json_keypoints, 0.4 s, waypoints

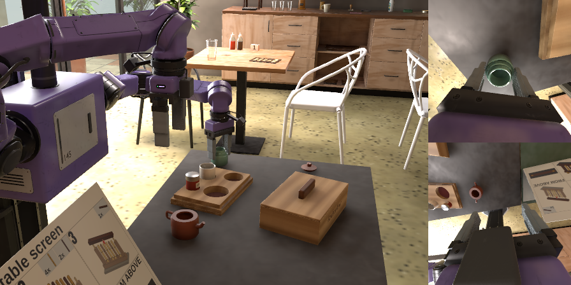R 440 -160 327, 0 0 -100, 0 -100 0, 94. L 397 446 38, 0 0 -100, -56 -83 0, 58. Base. Camera 755 -1037 657, -23 91 -36, 97 25 1
{"right": {"points": [440.1, -160.0, 447.3, 440.1, -103.0, 327.3, 440.1, -217.0, 327.3]}, "left": {"points": [397.1, 446.8, 157.7, 375.3, 414.0, 37.8, 419.3, 478.6, 37.6]}, "base": [0.0, 0.0, 0.000]}

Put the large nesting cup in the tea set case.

{"left": {"points": [401.3, 440.0, 181.5, 381.9, 410.5, 61.6, 421.2, 468.2, 61.4]}}
